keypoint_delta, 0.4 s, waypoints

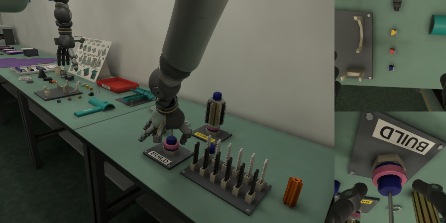R 25 339 609, 10 88 45, -97 -1 25, 58, tips 0 -39 145, 23 90 139, 0 36 147, -23 89 140. L -489 222 1118, 0 100 0, 71 0 -70, 126, tips 0 76 145, 23 -74 147, 0 -74 147, -23 -74 147. Base. Camera 404, 2 38 93, 100 -4 0

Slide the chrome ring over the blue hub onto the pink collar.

R497477489504500498496500500t500500500i500512491m500501500r500514490 L499500499501499501501499501 B500500500
